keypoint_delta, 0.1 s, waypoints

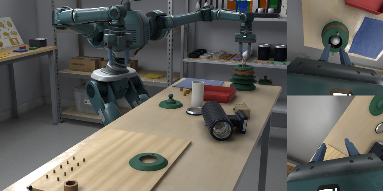R -107 306 1650, 0 100 0, 90 0 43, 60. L 564 369 2174, 0 100 -1, -92 1 40, 31. Base. Camera 1311, 0 27 96, 100 1 0

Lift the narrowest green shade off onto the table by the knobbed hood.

R501499500 L500535500500501500499501500 B500500500
